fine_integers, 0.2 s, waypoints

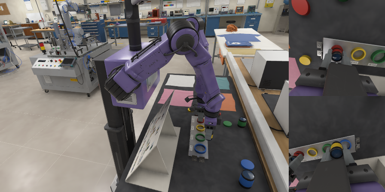R 433 -86 892, 0 0 -100, -1 -100 0, 38. L 394 119 836, 0 0 -100, -1 -100 0, 32. Base. Camera 369 -780 1502, -31 81 -50, 95 31 -7
43263,-8585,89227,31410,-152,-64,3836,39358,11915,83608,-31412,128,-72,3238,0,0,0

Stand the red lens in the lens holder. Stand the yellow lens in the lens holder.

43223,-8670,89233,31413,-2,-1,3281,39283,11890,83684,-31411,-1,1,5161,-22,0,5
